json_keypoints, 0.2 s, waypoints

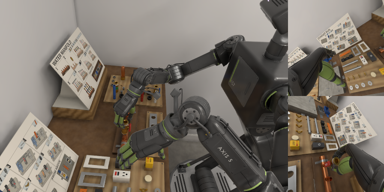R 561 13 944, 0 0 -100, 75 66 0, 20, tips 15 30 125, 24 64 125, 7 65 125, -10 43 56, -22 42 51. L 519 299 1113, 0 0 -100, -100 0 0, 96, tips 15 12 123, 21 -106 124, 4 -106 125, -13 -107 122, -28 -104 102. Base. Camera 584 650 1635, -11 -76 -64, -99 8 8
{"right": {"points": [561.4, 12.9, 1063.6, 546.2, -0.4, 943.6, 576.3, 25.9, 943.6], "thumb": [14.8, 29.6, 124.6], "index": [23.6, 64.2, 125.3], "middle": [6.5, 64.8, 125.2], "ring": [-10.4, 43.1, 55.8], "little": [-22.1, 42.2, 51.0]}, "left": {"points": [519.3, 299.3, 1232.5, 461.0, 299.3, 1112.6, 577.0, 299.3, 1112.4], "thumb": [15.0, 12.0, 123.1], "index": [21.1, -105.6, 124.2], "middle": [4.0, -106.2, 125.3], "ring": [-12.6, -106.9, 121.5], "little": [-28.1, -104.4, 102.2]}, "base": [0.0, 0.0, 0.000]}

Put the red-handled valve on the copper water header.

{"right": {"points": [564.7, 9.2, 1059.8, 551.8, 3.6, 939.9, 570.8, 20.5, 939.8], "thumb": [16.0, 47.2, 119.5], "index": [22.4, 56.3, 123.2], "middle": [6.0, 55.8, 122.3], "ring": [-10.6, 43.3, 55.6], "little": [-21.7, 42.2, 51.1]}, "left": {"points": [519.3, 299.2, 1232.5, 461.0, 299.3, 1112.7, 577.0, 299.3, 1112.3]}}
